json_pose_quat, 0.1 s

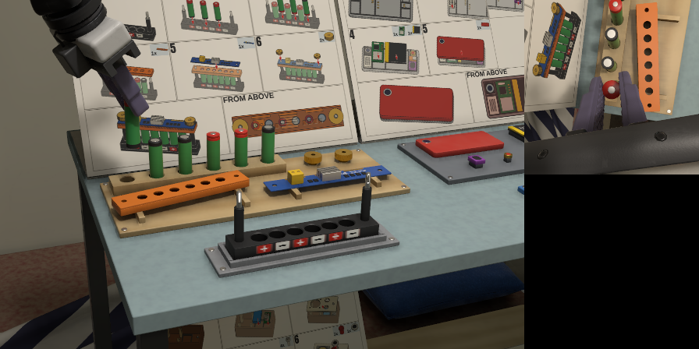R 634 145 134, 47 5 -88, 13 -99 1, 17. Base. Camera 297 -695 438, 49 77 -41, 85 -53 1
{"arm": {"position": [0.634, 0.145, 0.134], "rotation": [0.010, -0.967, -0.065, -0.245], "gripper": 0.017}, "base": [0.000, 0.000, 0.000]}

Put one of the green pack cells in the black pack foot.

{"arm": {"position": [0.646, 0.106, 0.154], "rotation": [0.003, -0.969, -0.035, -0.245], "gripper": 0.000}}
